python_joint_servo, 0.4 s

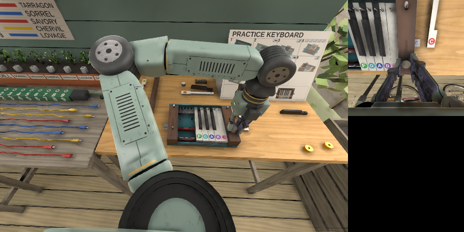R joints -32 108 77 127 68 90 -96, 525 -209 74, 0 1 -100, 0 -100 -1, 20. Torso joints 573. Base. Camera 231 3 496, 62 2 -78, 4 -100 0
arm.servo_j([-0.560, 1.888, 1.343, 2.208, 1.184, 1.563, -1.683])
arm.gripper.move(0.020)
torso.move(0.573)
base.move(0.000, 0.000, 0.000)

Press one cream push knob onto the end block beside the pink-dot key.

arm.servo_j([-0.558, 1.878, 1.367, 2.217, 1.205, 1.548, -1.685])
arm.gripper.move(0.000)
